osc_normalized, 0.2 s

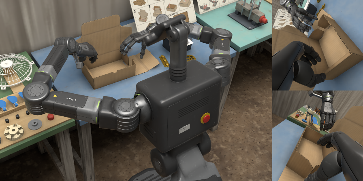R 522 -109 91, -10 49 -87, 13 87 48, 96, tips 15 -10 124, 21 100 125, 4 104 125, -12 104 121, -28 103 103. L 559 128 115, 36 -7 -93, 5 100 -6, 30, tips 15 -24 125, 21 -69 125, 4 -70 126, -12 -70 122, -27 -72 109. Base. Camera -655 684 1211, 59 -41 -69, -55 -84 3

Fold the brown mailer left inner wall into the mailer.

[0.000, 0.000, 0.000, 0.000, 0.000, 0.000, -0.50, 0.002, 0.058, 0.000, -0.001, -0.047, 0.001, 0.000, -0.050, 0.000, 0.000, -0.058, 0.001, 0.003, -0.025, 0.011, -0.014, -0.053, 0.011, -0.020, 0.090, 0.172, 0.10, 0.000, 0.019, 0.000, 0.000, -0.019, 0.000, 0.000, -0.016, 0.000, 0.000, -0.017, 0.000, 0.000, -0.016, 0.000, 0.000, 0.000, 0.000]
